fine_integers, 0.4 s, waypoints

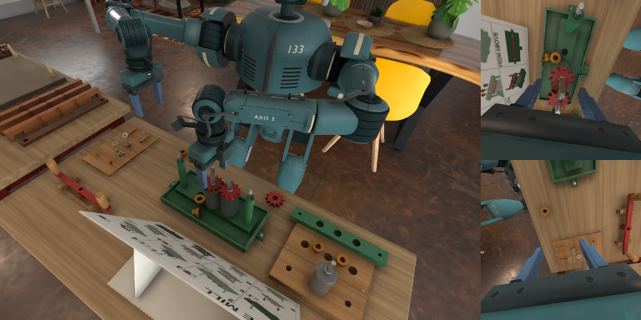R 330 -305 1016, 1 0 -100, 99 -16 1, 70. L 458 -28 970, 0 1 -100, -98 22 0, 70. Base. Camera 846 181 1475, -66 -24 -72, -38 92 5
32991,-30496,101557,23816,20359,115,7026,45754,-2827,97025,-19634,24448,65,7017,0,0,0

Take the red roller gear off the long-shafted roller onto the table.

33000,-30464,101591,23817,20360,115,7026,45520,-3497,96519,-19639,24463,13,7017,-8,-15,-1
